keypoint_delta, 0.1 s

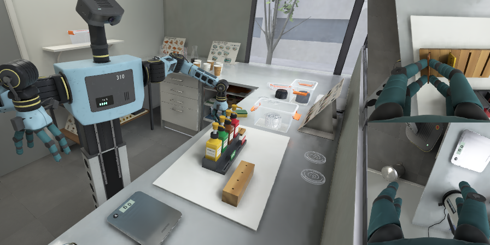R -404 364 544, 0 100 0, 97 0 -25, 112, tips 19 -66 131, 19 66 131, -19 66 131, -19 -66 131. L 221 612 1244, 0 100 0, 86 0 -51, 0, tips 19 6 131, 19 -8 131, -19 -8 131, -19 7 131. Base. Camera 667, 0 45 89, 100 0 0

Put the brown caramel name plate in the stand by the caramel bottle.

R500500500i500500500m500500500r500500500 L500488500504500497496500502t500491496i500512494m500512494r500488494 B500500500
